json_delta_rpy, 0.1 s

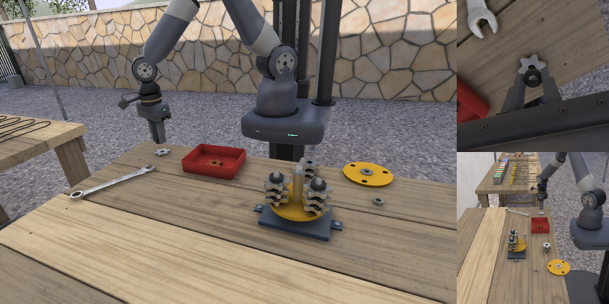R 345 -319 878, 0 -1 -100, -25 -97 1, 27. Base. Camera 947 231 1210, -80 -39 -46, -41 91 -7

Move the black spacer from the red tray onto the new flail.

{"arm": {"position": {"x": 0.1, "y": 1.6, "z": -8.6}, "grip": 0.14}}
